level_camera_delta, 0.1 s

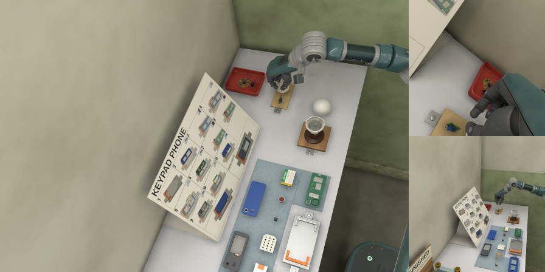R 37 1061 810, 0 100 0, -93 0 36, 0, tips 15 36 124, 16 57 125, 6 44 74, -10 40 66, -22 39 60. Base. Camera 1148, -18 84 51, 98 20 0

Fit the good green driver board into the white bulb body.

R501516498500500500500t500500500i500500500m499500500r500500500l500500500 B500500500
